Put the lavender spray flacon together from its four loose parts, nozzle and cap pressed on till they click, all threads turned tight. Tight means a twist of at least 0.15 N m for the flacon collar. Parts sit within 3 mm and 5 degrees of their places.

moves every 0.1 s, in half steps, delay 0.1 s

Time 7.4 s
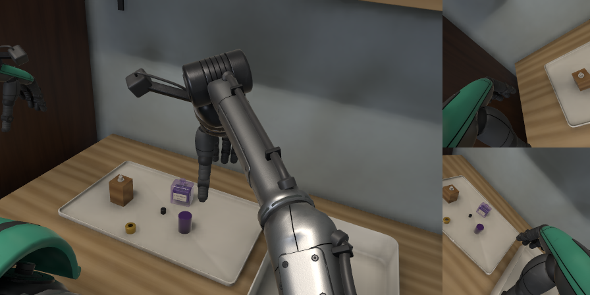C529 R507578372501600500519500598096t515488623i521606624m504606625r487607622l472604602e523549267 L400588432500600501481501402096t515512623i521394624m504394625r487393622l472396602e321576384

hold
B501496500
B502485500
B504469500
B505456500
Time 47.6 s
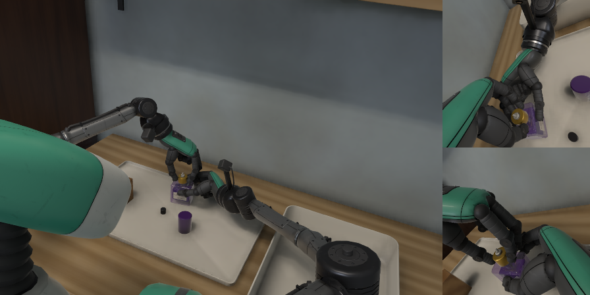C529 R490644454411542518520500598034t515520624i524570625m506570626r490543556l478542551e562606346 L488635453499600500402499482023t516472624i525434626m506434626r490459557l478460552e401604400

L502498499500394500500t499503500r500501506
R502502499 L504500498500388500500e510454493
L502500499500384500500l500499504
L502498499502382499500t500495500i500506499m500506499r500500504l500500505
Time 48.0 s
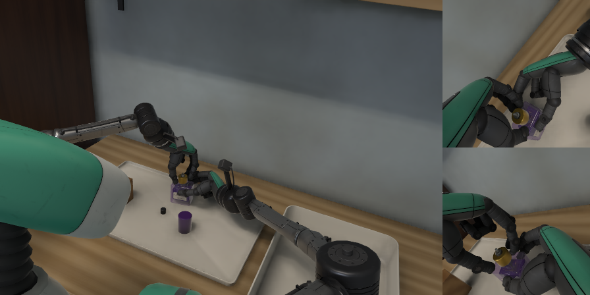C529 R490644454411542518520500598034t515520624i524570625m506570626r490543556l478542551e562606346 L488636453500600499446499416031t515476624i524430626m506430626r490460562l479461555e398595399

L502500499501384502500
L502498499501398502500i500506500m500506500
L501498497499424503500t500501500i500504500m500505500e581488475
L499498498499460503500t501500500i500502500m500501500
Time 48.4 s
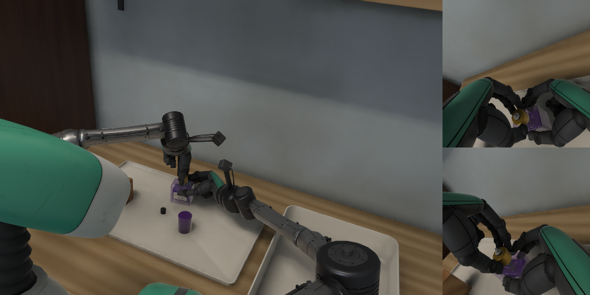C529 R490644454411542518520499598034t515520624i524570625m506570626r490543556l478542551e562606346 L488635453501600500511500401022t515473624i524435625m506436625r490460566l478461560e410593397

L500498500501500502500t501490498i499503499m500503498r500499499l500500499
Rt500527493 L500500500500542500500t502480494i499507497m499507496r500500497l501500497
L500500500500578500500t502480494i499508497
L498500501497602499500r500500497l501499497
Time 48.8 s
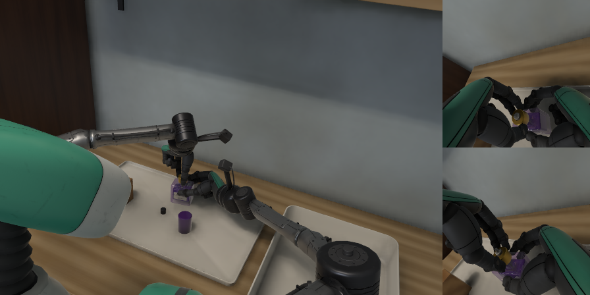C529 R490644454411542518520499598034t515521624i524570625m506570626r490543556l478542551e562606346 L488635453500600500516500401019t515471624i524437625m506438624r490460565l479461559e412592396

L498500501499616498500t501481494i498510497m500508497r500500497l501499497e412524519
L500498500499606498500t502479493i498511497m500509497r500500497
L500498500501576497500t502478492i498512496m500510496r500500497l500500498
L501498502501550497500r500500497l500500498
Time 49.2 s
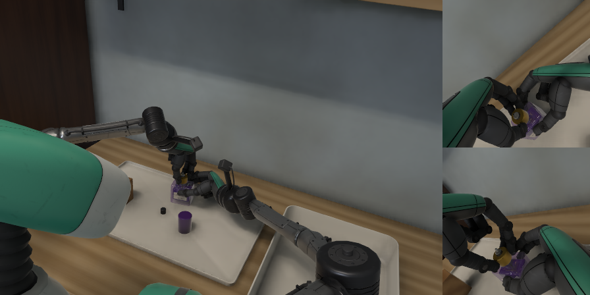C529 R490644453411542518520500598034t515520624i524570625m506570626r490543556l478542551e562606346 L488635453499600500441500419018t515470624i524436625m506438625r490460560l479460555e395598400

L500500500499538498500t501478492l500500498
L500500500499536498500
L500500500500536500500r499499498l500499498
L500500500500538500500
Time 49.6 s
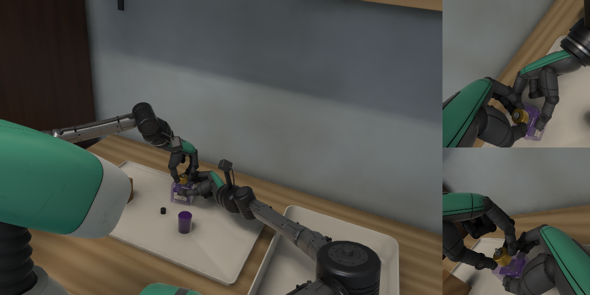C529 R490644453411542518520500598034t515521624i524570625m506570626r490543556l478542551e562606346 L488635453500600500423500436017t515470624i524437625m506438625r491460558l479460553e394600400

L500500500498556501500e517512499
L500500500498580501500t501480493i498511496m500509496r500499500
L500500500499584498500t501490497i499505498m500505498
L499500498499568498500t500501500i500501500m500501500r500500501
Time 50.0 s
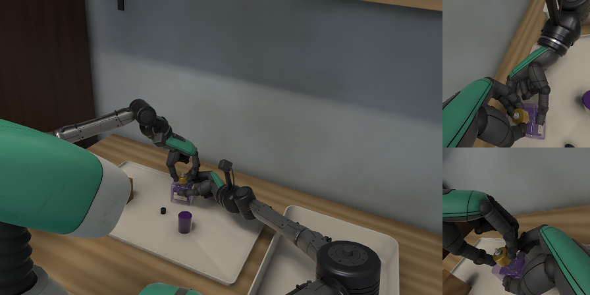C529 R490644453411542518520500598034t515520624i524570625m506570626r490543556l478542551e562606346 L488635453500600500403499477017t515470624i524437625m506438625r490459557l478459551e401604400

L499500498500530500500i500499500m500499500r500501500
L499500498501490502500t500502500i500499500m500499500
L498500501501450502500t500502500i500498500m500498500
L498500501501418502500t500503500i500497500m500497500e437484507
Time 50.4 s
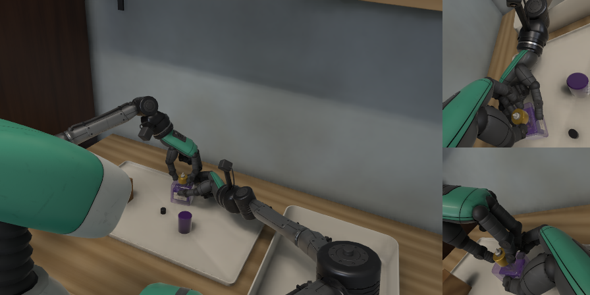C529 R490644453411542518520500598034t515520624i524570625m506570626r490543556l478542551e562606346 L488635453500600500401500490022t515472624i524435625m506436625r490460557l478459551e401604399

L500498500500400500500t500503500i500496500m500496500
L501498497502396499500m500497500
L502498499502394499500m500498500r500500502l500501502
L502500499500388500500t500501500m500499500r500499505l500501505e536456492
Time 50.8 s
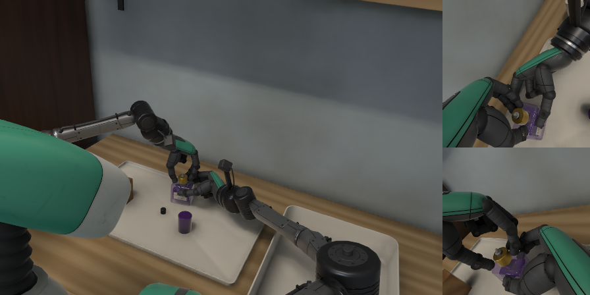C529 R490644453411542518520500598034t515520624i524570625m506570626r490543556l478542551e562606346 L488635453500600500423499437028t515475624i524431625m506432625r490460557l479459551e394600400

L502500499500384500500m500499500r500500505l500501504
L502498499501384502500
L503498501501394502500t501497500i499503500m500504500r500500505l501501505
L502498499501418502500i499504500e586492475
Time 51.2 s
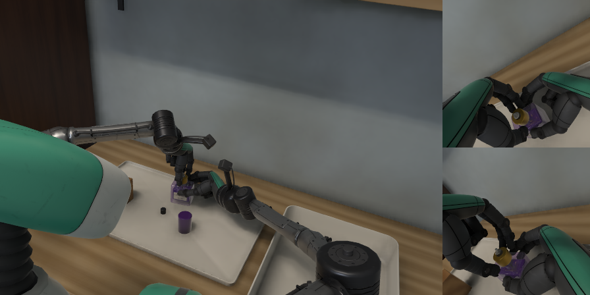C529 R490644453411542518520500598034t515520624i524570625m506570626r490543556l478542551e562606346 L488635453501600500499500400030t514475624i524430625m506431625r490460562l478461555e410593397

L499500498499446503500i500504500m500505500
L499498498499472503500t500497500i500504500m500505500
Lt500502500i500504500m500504500
Rt499527492 Li500504500
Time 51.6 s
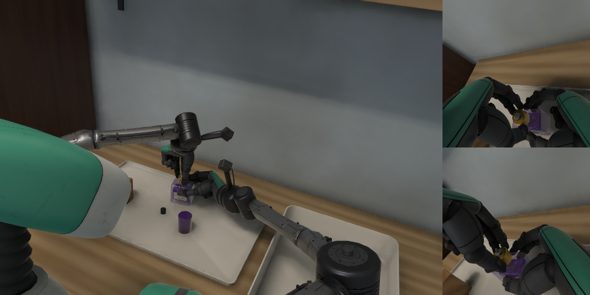C529 R490644453411542518520500598034t515520624i524570625m506570626r490543556l478542551e562606346 L488635453500600500532500405022t515473624i524435625m506437625r490459566l479461560e418592394

Lt501494499i500502499m500502499l500499499
L500500500500502500500t502484496i499506498m500506497r500500497l500500498
L500500500500514500500t502475492i498510496m500510495l501500497
L501500502500530500500i498511496m500511495r500500497l501500497
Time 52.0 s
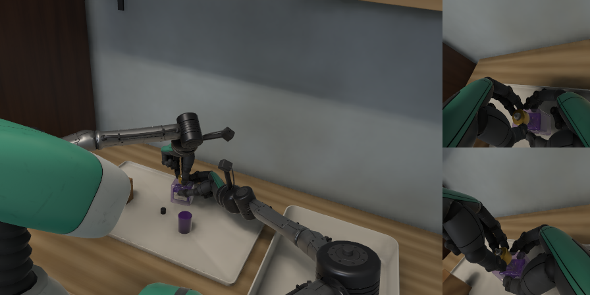C529 R490644453411542518520500598034t515521624i524570625m505570626r490543556l478542551e562605346 L488635453500600500531500405019t515471624i524436625m506438625r490459564l479461559e418592394

L499500503500558500500t502477492i498512496m499511495r500500497
L499500503499586498500r500500497l501500497e414502523
L498500501499608498500
L500500500499618498500m500510496r500500497l500500498
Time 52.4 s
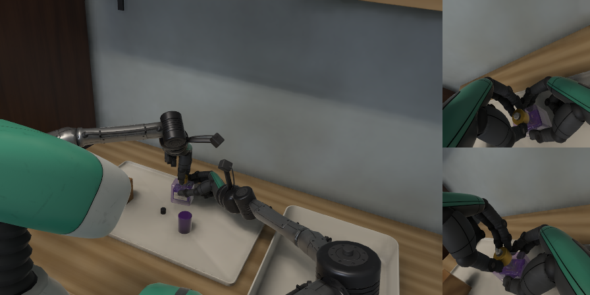C529 R490644453411542518520500598034t515521624i524570625m505570626r490543556l478542551e562605346 L488635453499600500476500403017t516470623i523437625m505440624r490460561l480461555e402593398

L500500500499616498500l500500498
L500500500499610498500e468536506
L500502500499608498500t500478492r500499498l500499498
L499502498499606498500
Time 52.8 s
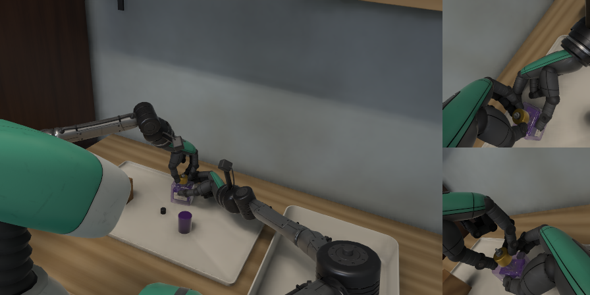C529 R490644453411542518520500598034t515521624i524570625m505570626r490543556l478542551e562605346 L488635453499600500415499447017t516470623i524436625m506439625r491459558l479461553e395600400

L499502498498598496500t500487496i499508498m500507497
L499502498499576498500t500498500i500501500m500501500r500501501l500501501
L499502498499544498500t500501500i500499500m500499500l500501501
L499502498498502501500t500502500i500499500m500499500
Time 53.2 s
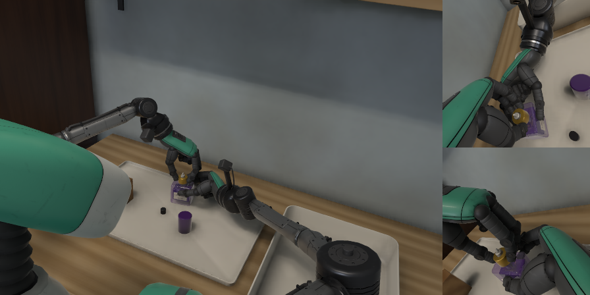C529 R490644453411542518520500598034t515521624i524570625m505570626r490543556l478542551e562605346 L489635453500600501400500495019t516471624i524435625m506438625r491459558l479461552e403604399

L497502499498462501500t500502500i500498500m500498500e463494506
L498500501498428501500t500503500i500498500m500498500
L500500500500406500500t500504500i500496500m500497500
L502498499500396500500t500503500m500497499
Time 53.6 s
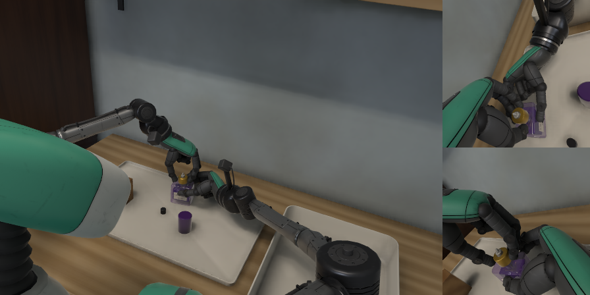C529 R490644453411542518520500598034t515521624i524570625m505570626r490543556l478542551e562605346 L488636453499600500410499457025t516474624i524432625m506435625r491460558l479461553e396601400

L501498497500394500500i500498500m500496500r500500501l501500501
L500498500500388500500r500500503l500500503e525452493
L502500499501384502500t499499501i500502500m501501501r499500507l500500507
L503498501501384502500t499496501i500505500m501504500
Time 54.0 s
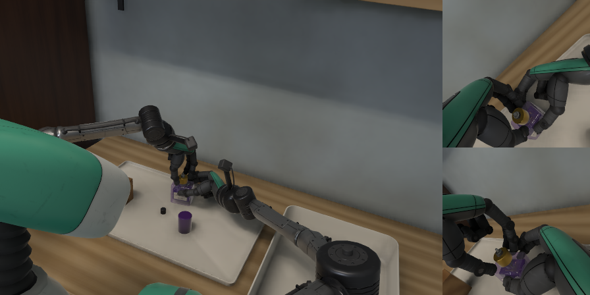C529 R490644453411542518520500598034t515521624i524570625m505570626r490543556l478542551e562605346 L488636453500600499455499410030t516476624i524430625m506431625r491460560l479461555e396595399

L502498499501388502500m501505500
L502500499501410502500t500495500i500505500m500506500
L501500497501438502500t500499500m500502500r500500501
L500500500501482502500t501493498i499503499m500502499r501500500l501500499
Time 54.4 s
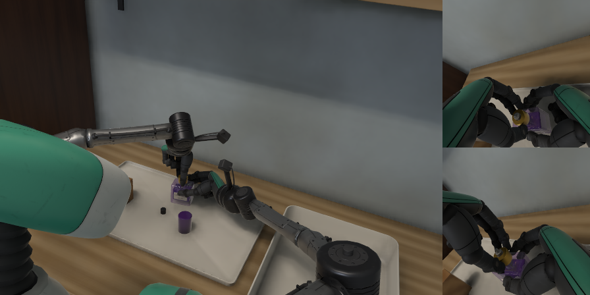C529 R490644453411542518520500598034t515521624i524570625m505570626r490543556l478542551e562605346 L488635453501600500526500404021t514473625i524436626m507437626r490460566l478461560e415592395

L500500500499522503500t503483495i499506498m499506497r500500497l501500497
L498500501498564501500t504474491i498510496m499510495
L498500501500592500500i498511496r500500497
Rm500487495 L498500501499610498500t502475491i498513496m500510496r500500497l501500497
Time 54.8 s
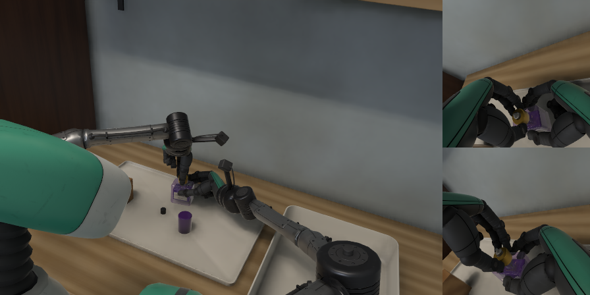C529 R490644453411542518520500598034t515521624i524570625m505570626r490543556l478542551e562605346 L488636453500600500501500400017t515470624i524436625m506439624r490460563l479461557e411593396

L500500500499618498500
L500500500499618498500r500500497
L502500499499614498500t502477492r500500497l500500498
L502502499499610498500t502479493m500509496l500500498e505530502
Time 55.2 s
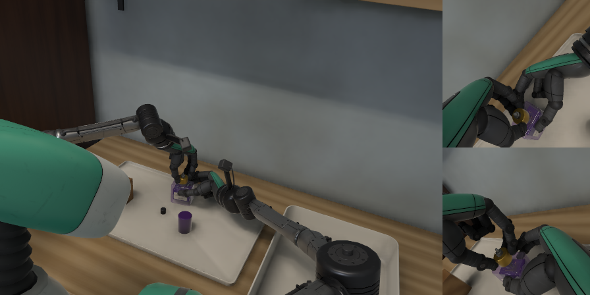C529 R490644453411542518520500598034t515520624i524570625m506570625r490543556l478542551e562605346 L488636453499600500423499436017t515469624i524436625m506438625r490460560l479461554e395601400

L502502499498608496500t502480493i498513496
L501500497498594496500t501490497i499506498m500504498
L501500497499570498500t501500500i500499500m499500500r500500501l500500501
L501500497499530498500t500501500m500499500
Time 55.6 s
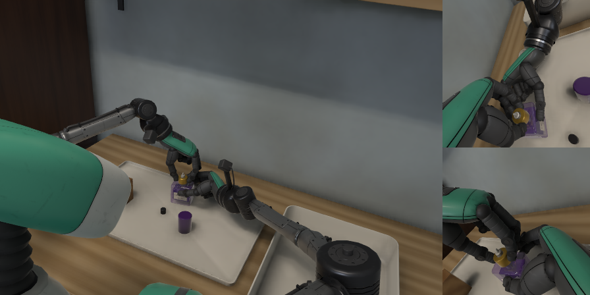C529 R490644453411542518520500598034t515520624i524569625m506570625r490543556l478542551e562605346 L488636453500600501400500494019t514470624i524435625m506437625r490460558l479461553e404604399

L499500498498490501500t500502500i500498500m500499500e487494501
L497500499498450501500t500501500i500498500m501498500
R500502500 L498500501501418502500t500503500i500497500m500497500
L500500500500400500500t500504500i500496500m500494500r500500502l501500502
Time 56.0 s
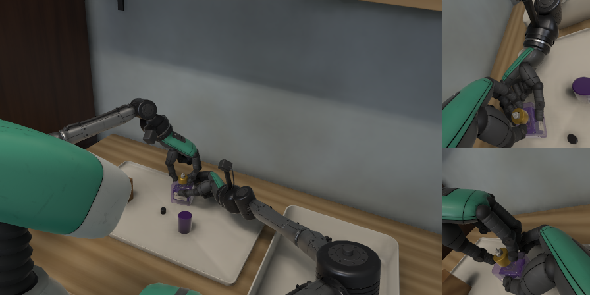C529 R490644453411542518520500598034t515520624i524569625m506570625r490543556l478542551e562605346 L488636453499600500405499468024t514472624i524432625m506434625r490460559l479461554e397602400

L502498499500396500500i500498500l500500502e476458496
L502498499500394500500t501503500m500497500r500499504
L502498499503388501500r500499504l500500502
L502500499501382502500e562466486
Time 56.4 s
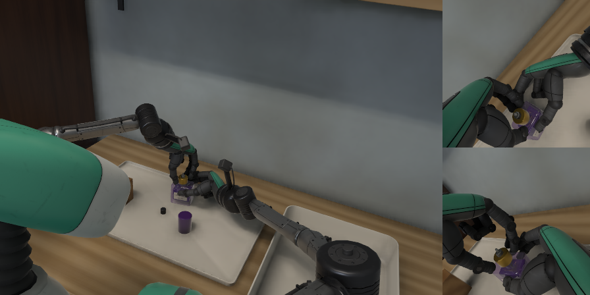C529 R490644453411542518520500598034t515520624i524570625m506570625r490543556l478542551e562605346 L488636453500600499452499412031t515476624i524430625m506430625r491460563l478461556e397595399

L503498501501384502500l500500502
L501498502501394502500t500496500i500504500m500503500r499500502l500500503
L500498500501418502500i500505500m500504500
L499498498501446502500t500496500i500505500m500504500
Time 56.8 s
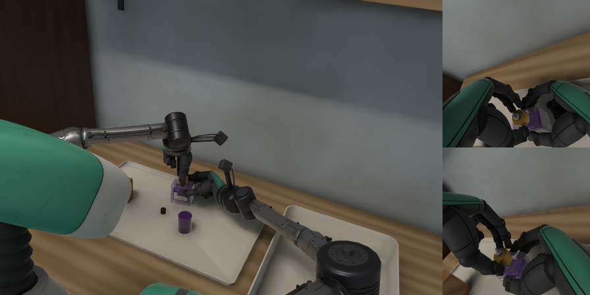C529 R490644453411542518520500598034t515520624i524570625m506570625r490543556l478542551e562605346 L488636453501600500521500402027t515474624i524433625m506432625r490460566l478461559e414592395

L499500498501474502500t500501500i500505500m500504500e529512491
Li500505500m500504500
Lm500504500
Lt501494499i499502499m500501499r500500499
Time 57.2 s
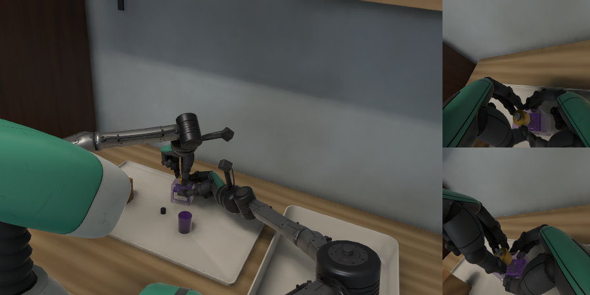C529 R490644453411542518520500598034t515520624i524569625m506570625r490543556l478542551e562605346 L488636453500600501532500405023t515475624i524438626m506438625r490460566l478461560e417593394

Lt501488498i499505498m500502499r500500497l501500497
Lt501487497m500502498
L500500500500504500500i499507498m500503499r500500497
L500500500500520500500t501488497i499508498m500504499r500500497l501499497
L501500502500544500500t501486496i498510497m500505498
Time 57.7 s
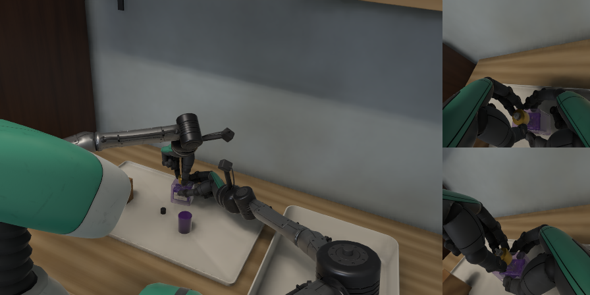C529 R490644453411542518520500598034t515520624i524570625m506570625r490543556l478542551e562605346 L488636453500600500530501405019t515471624i524437625m506438624r490460563l479461557e416593395

L501502502497574499500t501484496i498511497m500506498r500500497
L500502500497598499500m500505498r500499497l500500498e411510522
L500500500499612498500t502481494i498512496m500506498l500500498
L499502498501610497500t503479493i498513495m500508497r500499497l500500498
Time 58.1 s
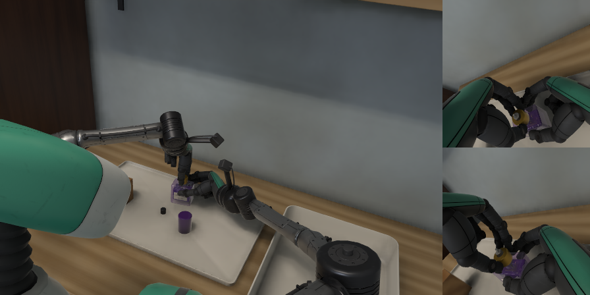C529 R490644453411542518520500598034t515520624i524569625m506570625r490543556l478542551e562605346 L488636453500600500486499401018t515471624i524438626m506439624r490460560l479460554e405595398

L500502500501582497500t503478493i498514495r500499497l500499498
L498500501499554498500
L500500500499538498500t502479493r500499498e490508502
L500500500499536498500t501482494i498513496m500507497r500499499l500499499
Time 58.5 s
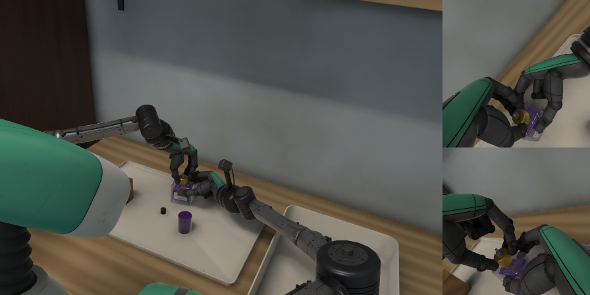C529 R490644453411542518520500598034t515520624i524569625m506570625r490543556l478542551e562605346 L488636453500600500430500428017t515470624i524437625m506439624r490458557l478459552e394600400

L499502498500536500500t502481494m499508497
L500502500498536501500r500499499
L499502498498550501500t502482494
L499502498498576501500m500507497
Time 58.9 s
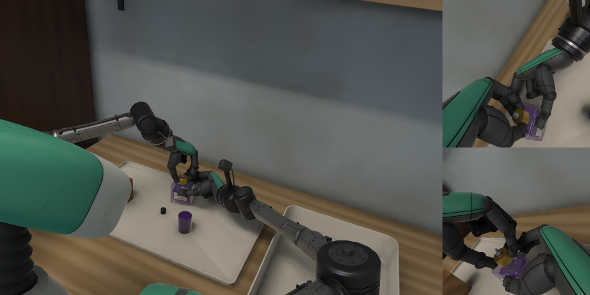C529 R490644453411542518520500598034t515520624i524569625m506570625r490543556l478542551e562605346 L489636453500600500415500448017t515470624i524437626m505439624r490457556l478458551e395602400

L497502499500586500500t501490497i499507498m500504498
L500502500499572498500t500499500i500501500m500501500
L499502498499538498500t500501500i500499500m500499500
L499502498500498500500t500502500i500499500m500499500
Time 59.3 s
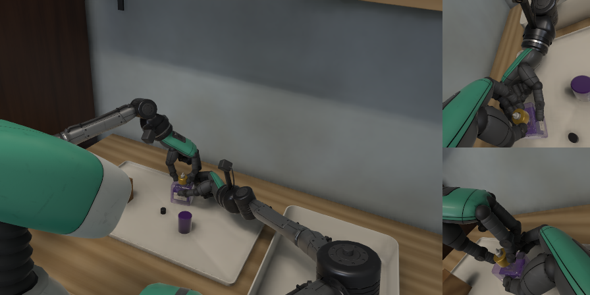C529 R490644453411542518520500598034t515520624i524569625m506570625r490543556l478542551e562605346 L489636453501600500400501496019t515471624i524436626m505438625r490457556l478458551e405605399

L498502501501458502500t500502500i500498500m500498500e459494506
L498500501499424503500t500503500i500498500m500498500
L498498501500404500500t500504500i499494499m500494500r500502504l500501501
L500500500500396500500i499494499m501494500r500501504l501502506
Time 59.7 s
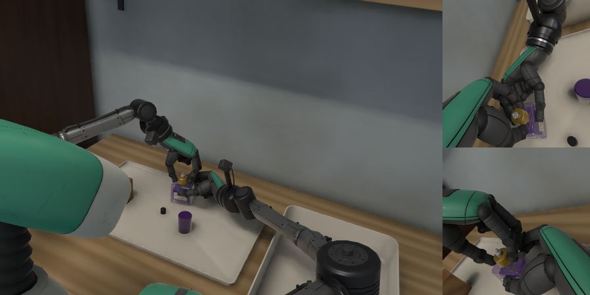C529 R490644453411542518520500598034t515520624i524569625m506570625r490543556l478542551e562605346 L488636453499600500407499463024t515474624i525433626m505435625r490457556l478458551e396602400

L502498499500394500500i499497499r500502507l500501504e498458496
L504498498500388500500r500501505l500501503
L502498499501384502500t500497500i500502500m500502500r500501506l500501505
L503498501501384502500t500495500i500507500m500508500e585470482
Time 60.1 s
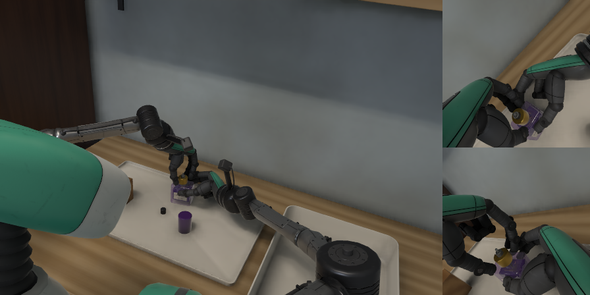C529 R490644453411542518520500598034t515520624i524569625m506570625r490543556l478542551e562605346 L488636453500600499457500410032t515476624i523429625m506430625r490460563l478460555e400595399

L503498501501390502500i500509500m500509500
L502498499501412502500t500496500i500504500m500504500l501500501
L501500497501442502500t501501500i500504500m500503500
L499500498501486502500t501495499i500501499
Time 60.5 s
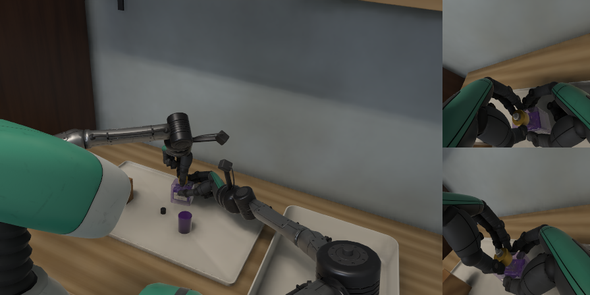C529 R490644453411542518520500598034t515520624i524570625m506570625r490543556l478542551e562605346 L489636453501600500518500402021t514473624i524436625m506437625r490460566l478461560e413593396

L500500500499526503500t502486496i499506498m500506498r500500497l500500498
L498500501498566501500t503476492i498510496m499510495e436498519
L500500500499594498500t502476492i498511497m499510495l501500497
L498500501499612498500i498512496m500511495r500500497l501499497
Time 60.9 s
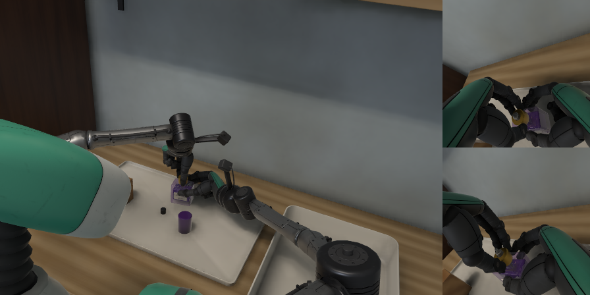C529 R490644453411542518520500598034t515520624i524570625m506570625r490543556l478542551e562605346 L489636453500600500499500400018t516471624i523437625m506439624r490460564l479461558e405593398

L498500501499618498500m500510496e423528514
L500500500499614498500r500500497l500500498
L500500500499610498500r500500497l500500498
L498500501499606498500
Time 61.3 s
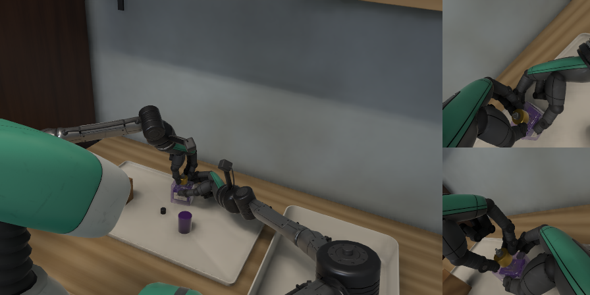C529 R490644453411542518520500598034t515520624i524569625m506570625r490543556l478542551e562605346 L489636453499600500429499430017t516470624i523437625m506438625r490460561l479460555e395600400

L498500501499606498500t500479493l500500498
Rt501527492m500488496 L499500498499592498500t500490497i500506498m500505498l500500499
L499500498498570496500t500501500i500501500m500501500r500500501l500500501
L499500498499532498500t500501500i500499500m500499500
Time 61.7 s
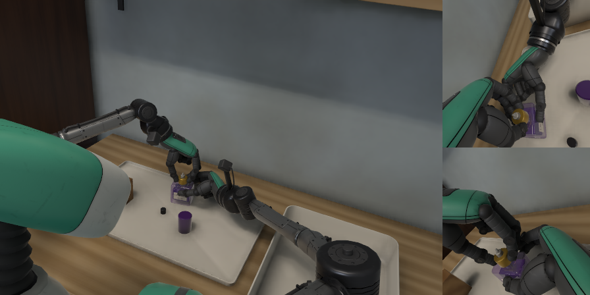C529 R490644453411542518520500598034t515520624i524569625m506570625r490543556l478542551e562605346 L489636453499600501401499489018t516470624i524436625m506438625r491460559l479460553e404604399

L499500498500490500500t500502500i499498500m500499500
L498500501501450502500t500502500i500498500m500498500e451492508
L498500501500418500500t500503500i500497500m500497500
L500500500500400500500t500503500i500497500m500497499
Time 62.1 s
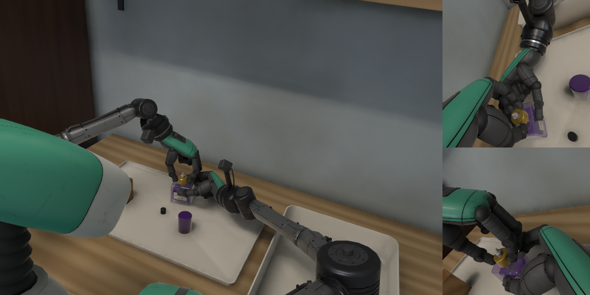C529 R490644453411542518520500598034t515520624i524570625m507570625r490543556l478542551e562605346 L488636453499600501403499477023t516473624i523433625m506435625r491460560l479460554e397603400

L502498499499396498500
L502498499500394500500i500499500m500497500r500500502l500500502e506454495
L502500499500388500500t500501500r500499503l500500503
L504498498501382502500m501498501r500500504
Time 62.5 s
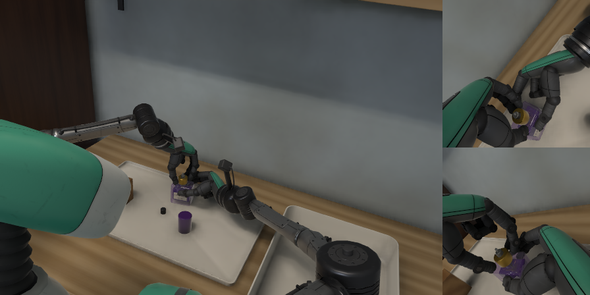C529 R490644453411542518520500598034t515520624i524569625m507570625r490543556l478542551e562605346 L488636453500600500435500424028t516475624i523431625m506432624r491460560l479460555e395597400

L502498499501384502500i500499500r499499503e588472481
L502498499501394502500t499498500i500503500m501503500r499500503l500501503
L500500500501418502500t499496500i500504500m500505500
L501502497501446502500
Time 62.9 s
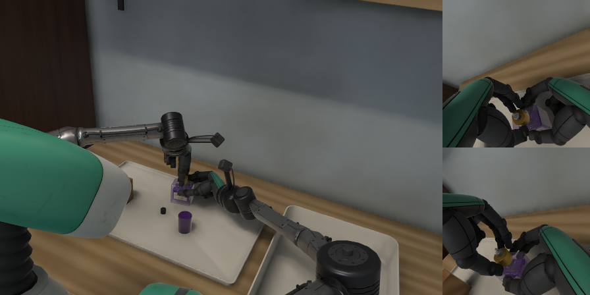C529 R490644453411542518520500598034t515520624i524570625m507570625r490543556l478542551e562605346 L488636453501600500508500400029t515475624i523431625m506431625r490459564l478461558e410592396

L499500498501474502500i500504500m500505500
Lt501502500i500504500m500504500
L500500500498498501500i500504500
Lt501494499i500501499m500502499l501499499
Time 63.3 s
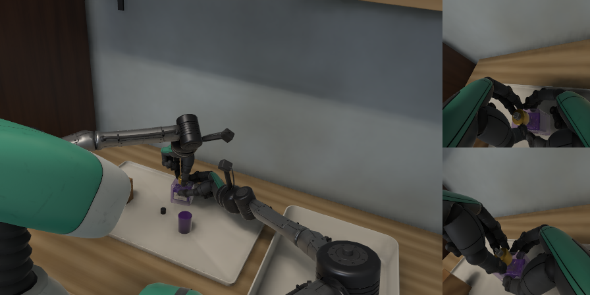C529 R490644453411542518520500598034t515520624i524570625m507570625r490543556l478542551e562605346 L488636453500600501532501405022t514473624i523436625m506437625r490459566l478461560e417592394

L502500499t501487497i499504498m500504497r500500497l501499497
Lt501484496i499506498m499506497
L500500500500514500500t502484496i499508498m499507497
L501500502500530500500t502485496r500500497l501500498
